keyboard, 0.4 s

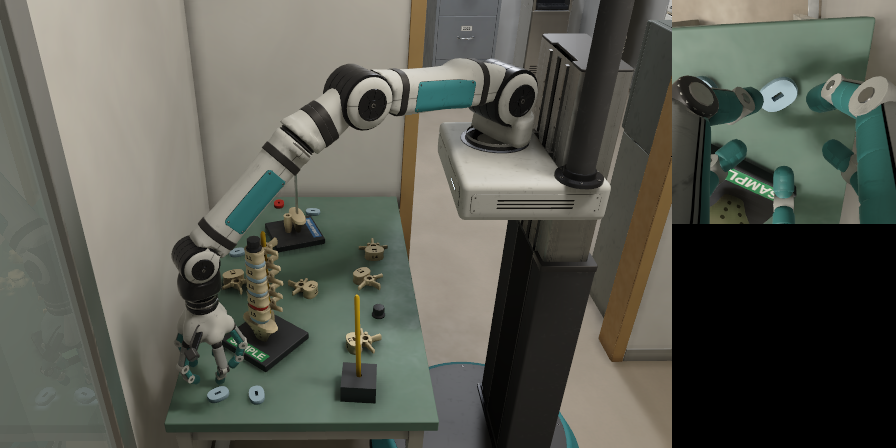R -247 861 905, 0 100 0, -55 0 83, 63, tips 0 -38 147, 38 -12 146, 24 33 147, -24 33 147, -38 -12 147. Base. Camera 1679, 0 51 86, 100 0 0

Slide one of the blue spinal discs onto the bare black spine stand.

> d2 f47 s1 e1 x5 thumb 0 3 -1 index -1 0 -1 middle -1 -2 0 ring 1 -2 0 little 1 1 0
